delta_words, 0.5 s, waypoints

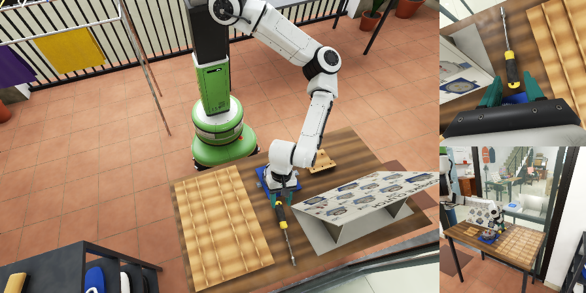R 168 810 285, 6 91 -41, -99 0 -14, 46. Base. Camera 884, -6 83 56, 100 7 0

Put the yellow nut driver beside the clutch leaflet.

R left 3 up 71 away 21 tipaway 0 B500500500
